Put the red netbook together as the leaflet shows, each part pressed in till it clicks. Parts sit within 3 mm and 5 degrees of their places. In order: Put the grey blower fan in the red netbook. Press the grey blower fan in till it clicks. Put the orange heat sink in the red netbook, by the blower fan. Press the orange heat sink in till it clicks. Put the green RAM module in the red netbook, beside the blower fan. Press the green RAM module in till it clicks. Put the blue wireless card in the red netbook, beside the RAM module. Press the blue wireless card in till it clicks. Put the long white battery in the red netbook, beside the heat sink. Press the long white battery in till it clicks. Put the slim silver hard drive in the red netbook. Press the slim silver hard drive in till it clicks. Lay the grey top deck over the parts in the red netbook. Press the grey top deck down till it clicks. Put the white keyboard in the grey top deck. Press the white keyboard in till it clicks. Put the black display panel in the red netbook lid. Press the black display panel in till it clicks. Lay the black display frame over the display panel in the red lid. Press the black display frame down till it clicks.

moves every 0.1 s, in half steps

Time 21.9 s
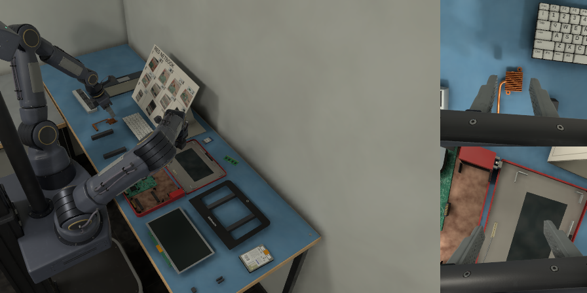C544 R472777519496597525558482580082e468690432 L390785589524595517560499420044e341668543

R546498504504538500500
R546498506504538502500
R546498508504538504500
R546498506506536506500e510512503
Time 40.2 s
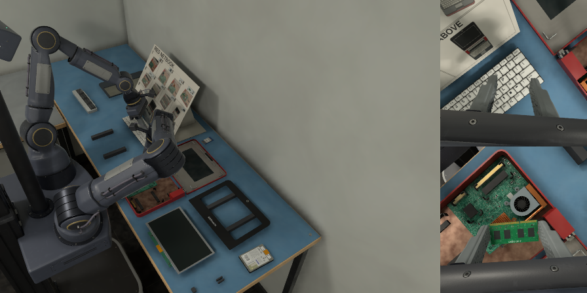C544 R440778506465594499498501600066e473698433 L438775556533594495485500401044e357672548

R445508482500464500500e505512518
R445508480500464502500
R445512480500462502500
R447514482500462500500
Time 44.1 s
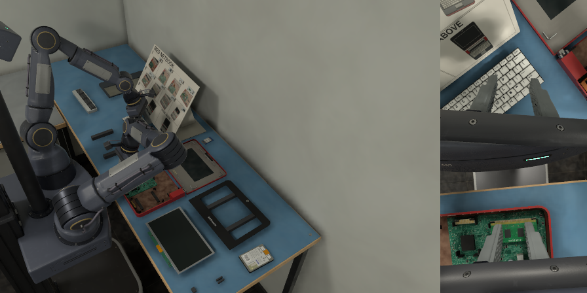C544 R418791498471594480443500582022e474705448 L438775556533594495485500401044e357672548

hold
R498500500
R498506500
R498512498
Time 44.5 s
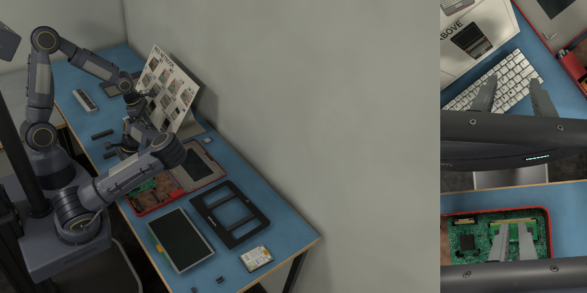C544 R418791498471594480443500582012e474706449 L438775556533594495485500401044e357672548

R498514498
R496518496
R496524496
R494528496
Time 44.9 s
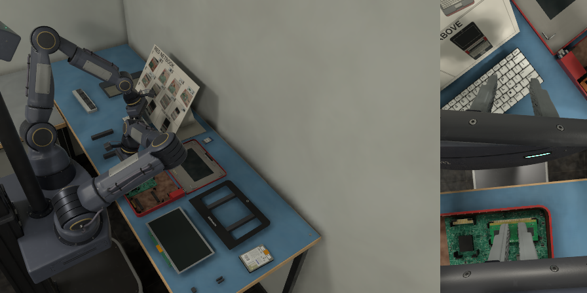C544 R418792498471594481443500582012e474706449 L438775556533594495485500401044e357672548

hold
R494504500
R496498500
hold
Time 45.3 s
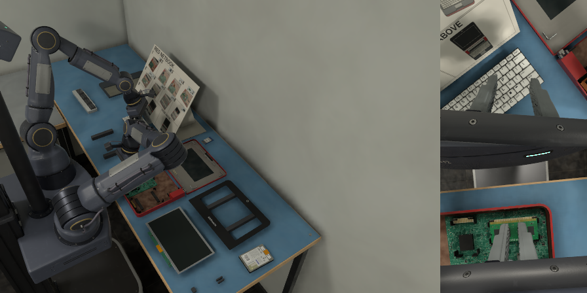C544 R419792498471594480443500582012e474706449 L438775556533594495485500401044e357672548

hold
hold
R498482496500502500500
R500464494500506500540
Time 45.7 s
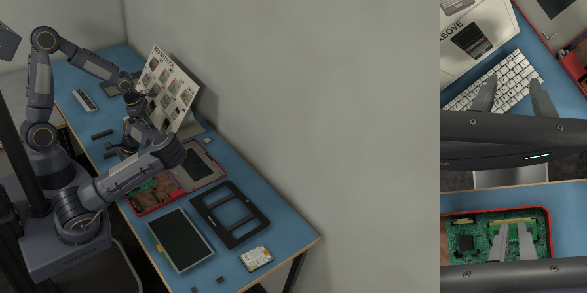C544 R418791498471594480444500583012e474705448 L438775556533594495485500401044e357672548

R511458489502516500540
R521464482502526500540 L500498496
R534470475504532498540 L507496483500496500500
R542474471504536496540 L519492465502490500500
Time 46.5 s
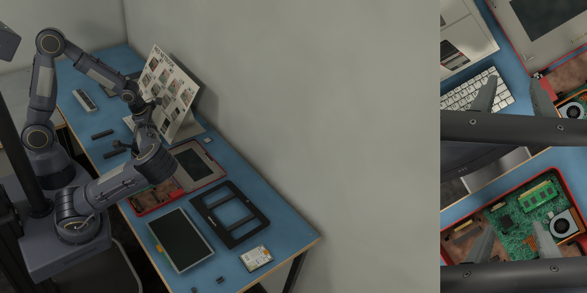C544 R434779487472596500486495599052e469690419 L449774541534594503502503400044e368669539

R547490467507534490500 L548500454504478500500
R547492467507534488500 L538500471502482500500
R547492467505534488500 L548502480500480498500
R549494468505536488500 L563506487500476498500
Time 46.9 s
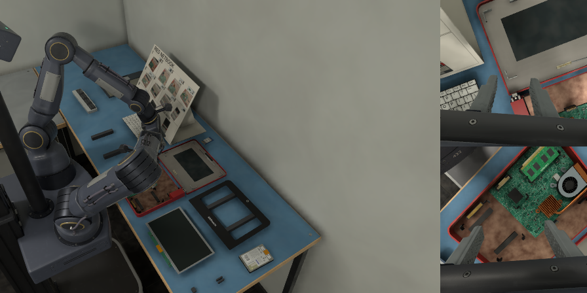C544 R445778480481597512512491599084e459682405 L460774533533594510518505402044e379670530

R551494468505536488500 L580508502500470498500
R549494468505534488500 L589510519500466498500
R547496467505534488500 L587510537502468498500
R547496467503534488500 L584510551504472498500
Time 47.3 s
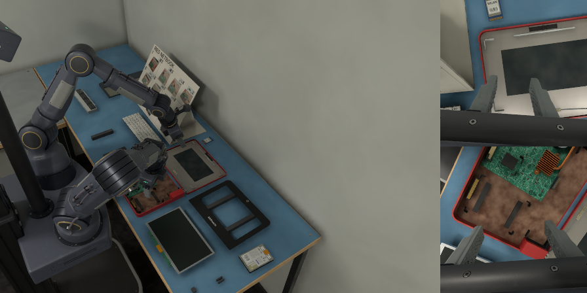C544 R456777473493598519537485592084e448676398 L479777537530593519541505409044e396678525

R547496467503534488500 L577512564504474498500
R549496468503536490500 L575514572504476500500
R547494465503536492500 L567518571504478500500
R549494464503536492500 L559520567504480498500
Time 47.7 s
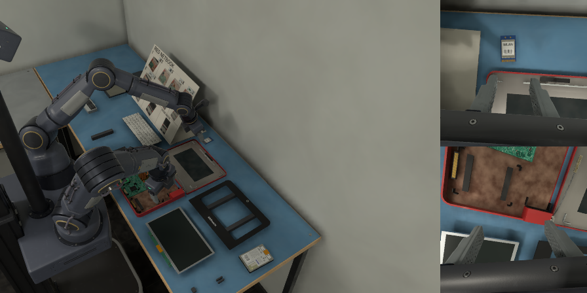C544 R467776466506598521559479578084e439672396 L496780551525593527557508418044e410692526

R549496464502536494500 L540522549504486498500
R547498463502536496500 L522522528502492500500
R547498463502536498500 L507512513
R543498465502534498500
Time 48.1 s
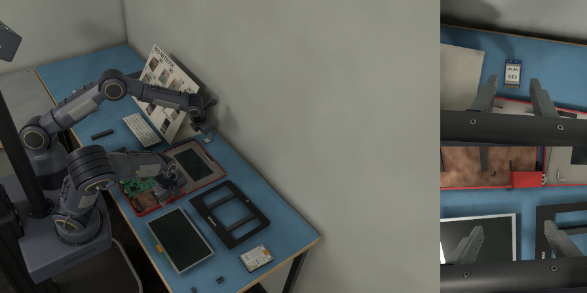C544 R478776458514597521578476558084e435670395 L502785558523593530563509423044e417702527

R526496478502522498500 L498498502500500498500
hold
hold
hold
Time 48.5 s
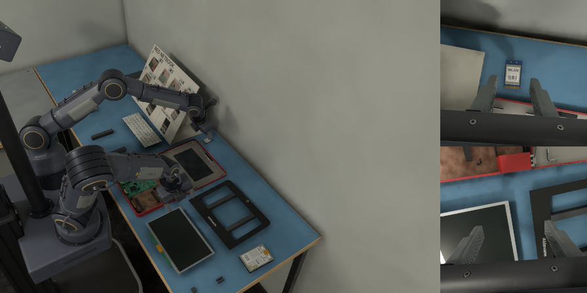C544 R482776455517596520583475550084e434670395 L502785559523593530563509423044e417702527

hold
hold
R496498502
hold
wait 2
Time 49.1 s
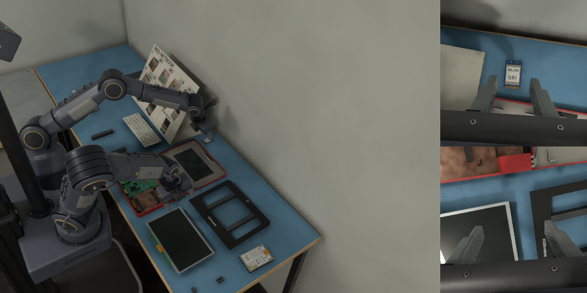C544 R482776455517597520583475550084e434670395 L502785559523593530563509423044e416702527

R517498485502516502500e509506491
R538498469504530504500
R547500461506536504500
R547500463508536505500
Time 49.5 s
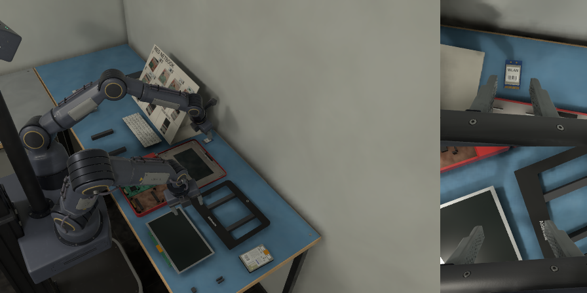C544 R490776448518596519592477530084e436671393 L502785559523593530563509423044e417702527

R547500465508536507500
R547498465508536507500
R547500463510534507500
R545500465510534507500
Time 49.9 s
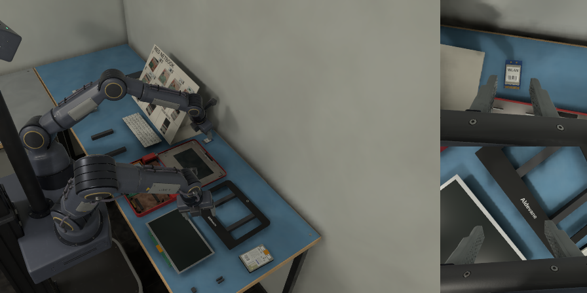C544 R501776441518596521598481503084e439673391 L502785559523593530563509423044e417702527

R545500465509534509500
R545500465512534507500
R547502463512534507500
R547502465510534507500
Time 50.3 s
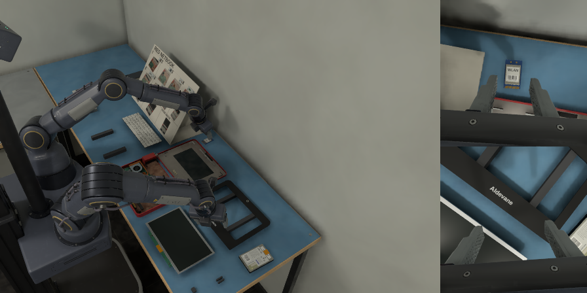C544 R512777433518595524596488476084e443677388 L502785559523593530563509423044e416701527

R549502464510536507500
R551502464510536505500
R551502464510536503500
R551504462510536503500
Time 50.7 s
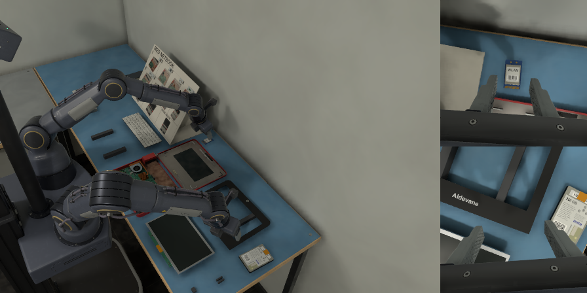C544 R524778425521594526586495450084e448681386 L502785559523593530563509423044e416701527

R553504462508536503500
R553506462506536502500
R553508464504536502500
R553512464504536500500
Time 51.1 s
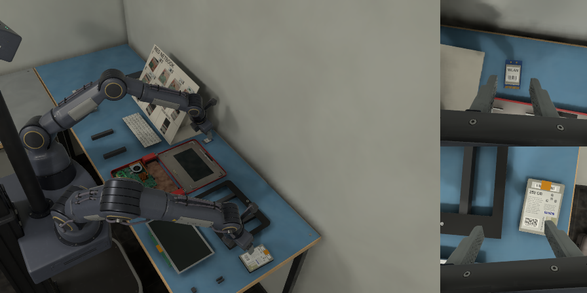C544 R536780416525594524569500428084e454686386 L502785559523593530563509423044e416701527

R549514468502534500500
R542516473502534500500
R529518484500524498500e524522502
R519518493500514498500
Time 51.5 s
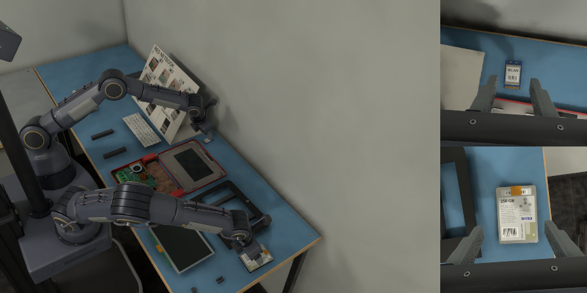C544 R545784412530593519553501415084e459690387 L502785559523593530563509423044e416701527

R506510496
R500502500
R498498500498500500500
hold
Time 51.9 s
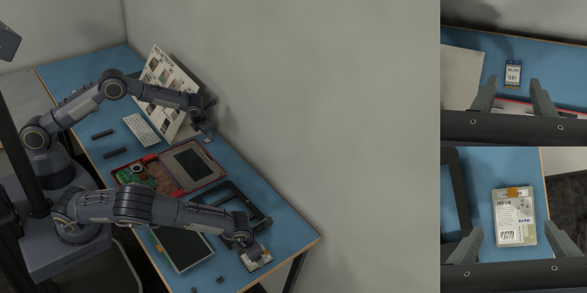C544 R545785411530593519551500414084e460692387 L502785559523593530563509423044e416701527

hold
L500510504
R496496502 L503522508
L505534514
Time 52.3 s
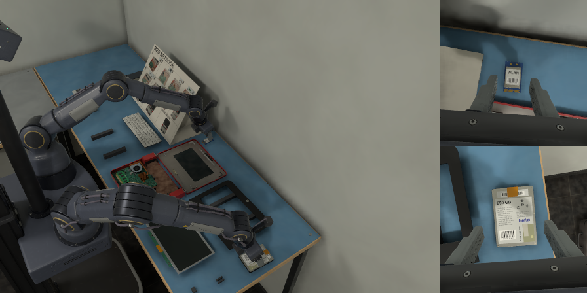C544 R545785411530593518552500414084e460691387 L503788560523593530563509423044e417703528

L507540515
L505532510
R498498500 L501520508
L500508504
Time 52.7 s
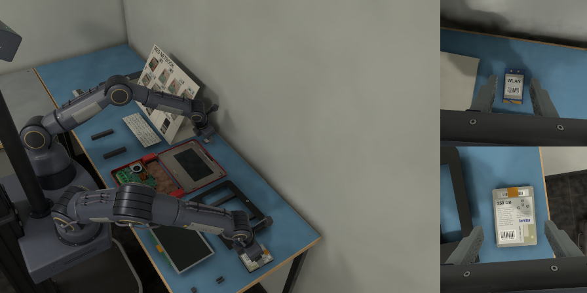C544 R545785411530593518552500414084e460691387 L504795562523593530563509423044e420709529

hold
hold
L496498500500500498479
hold
hold
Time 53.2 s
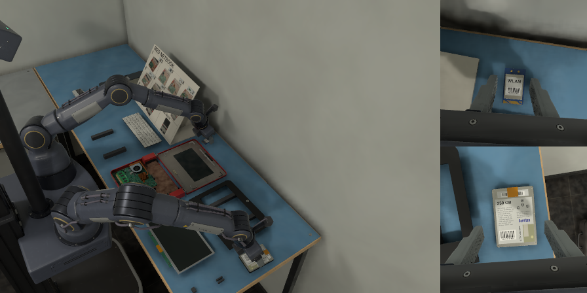C544 R545785411530593518552500414084e460691387 L504795562524592530563509423040e420709529

hold
hold
hold
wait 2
L496492500496500498521
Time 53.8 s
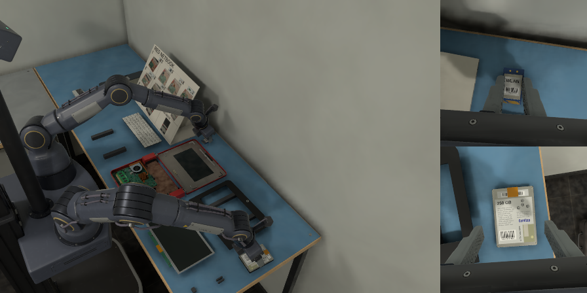C544 R545785411530593518552500414084e460691387 L504795562524592530563509423023e420709529

L494484500494502496500
L492484499490502493500
L490490497490502493500
L492494499494502496500
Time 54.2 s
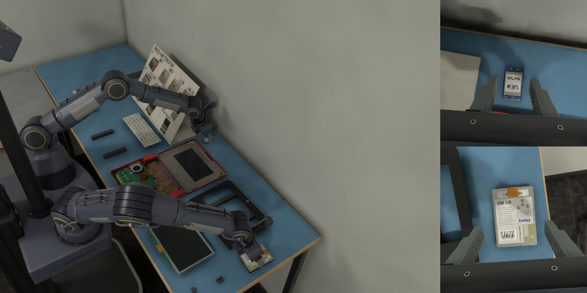C544 R545785411530593518552500414084e460691387 L503792562528593524563502422044e417705532

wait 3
L498498500
hold
hold
L500506502
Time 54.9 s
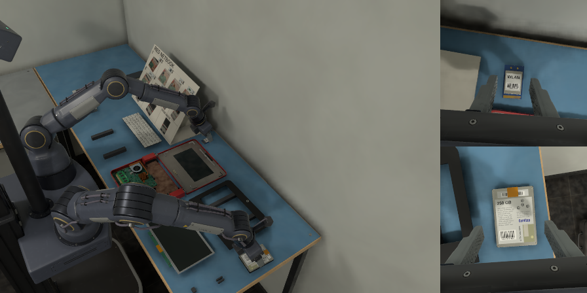C544 R545785411530593518552500414084e460691387 L503792562529593523562500422044e416704533

L502514504498500498500
L502516504
L502512504
L500506502
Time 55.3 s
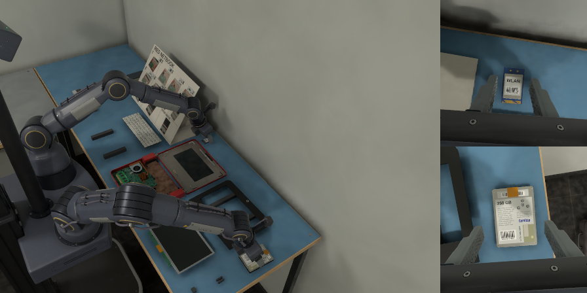C544 R545785411530593518552500414084e460691387 L504795562530593523562499422044e417707534

hold
hold
L498498502500500500479
hold
hold
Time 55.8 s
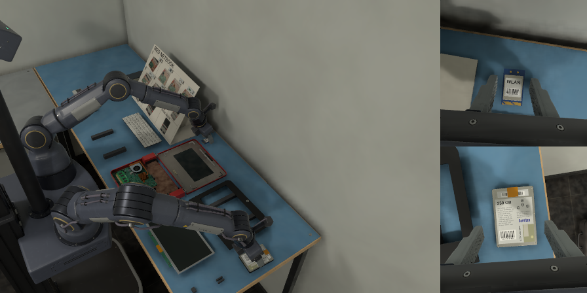C544 R545785411530593518552500414084e460691387 L504796563529593523562499422042e417707534

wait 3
L496498500500500500493
hold
L498498500500500500504
hold
hold
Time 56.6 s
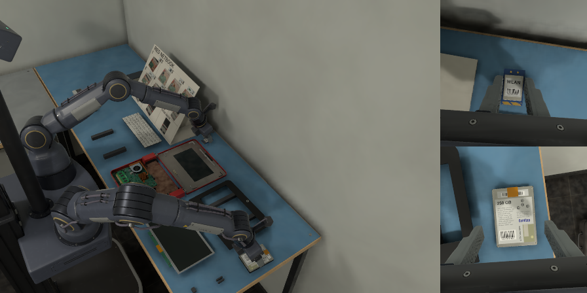C544 R545785411530593518552500414084e460691387 L504796562529593523562500422029e417707534

hold
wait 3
L496478500
L498458498
L499454490
